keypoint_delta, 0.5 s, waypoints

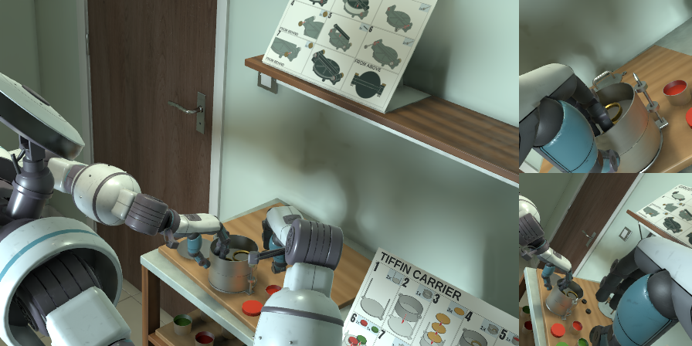R 88 852 1270, -6 91 42, -12 -42 90, 33, tips 22 31 153, 34 84 154, 9 85 154. L -47 1117 1636, 27 95 18, -76 32 -57, 25, tips 21 -35 153, 30 -80 154, 6 -81 154. Base. Camera 2075, 3 47 88, 100 -7 0

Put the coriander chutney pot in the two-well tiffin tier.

R500500500501502496499498504t500500500i500500500m500501500 L496473497t500500500i500500500m500500500 B500500500
